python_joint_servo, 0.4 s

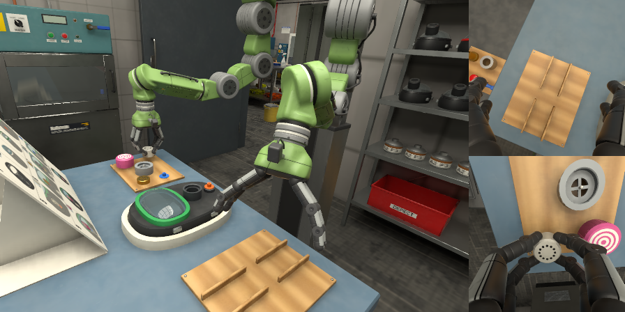R joints 4 -9 60 52 45 -127 40, 514 -229 52, 1 0 -100, 100 2 1, 14, tips 21 -13 145, 18 17 146, -18 17 146, -18 -16 146. L joints 26 -20 71 62 147 104 -123, 537 417 146, 41 20 -89, 43 -90 0, 126, tips 18 90 136, 18 -90 137, -18 -90 136, -18 90 137. Torso joints 774. Base. Camera 819 675 435, -57 -72 -39, -80 59 6
right.servo_j([0.073, -0.161, 1.042, 0.904, 0.788, -2.222, 0.693])
right.gripper.move(0.014)
right.move_thumb(0.021, -0.013, 0.145)
right.move_index(0.018, 0.017, 0.146)
right.move_middle(-0.018, 0.017, 0.146)
right.move_ring(-0.018, -0.016, 0.146)
left.servo_j([0.450, -0.347, 1.237, 1.086, 2.572, 1.818, -2.141])
left.gripper.move(0.126)
left.move_thumb(0.018, 0.090, 0.136)
left.move_index(0.018, -0.090, 0.137)
left.move_middle(-0.018, -0.090, 0.136)
left.move_ring(-0.018, 0.090, 0.137)
torso.move(0.774)
base.move(0.000, 0.000, 0.000)

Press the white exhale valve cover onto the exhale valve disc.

right.servo_j([-0.060, -0.231, 1.233, 0.895, 0.922, -2.420, 0.704])
right.gripper.move(0.000)
right.move_thumb(0.018, 0.014, 0.130)
right.move_index(0.018, -0.023, 0.121)
right.move_middle(-0.018, -0.022, 0.121)
right.move_ring(-0.018, 0.024, 0.120)
left.servo_j([0.449, -0.346, 1.237, 1.085, 2.572, 1.817, -2.141])
left.move_middle(-0.018, -0.090, 0.137)
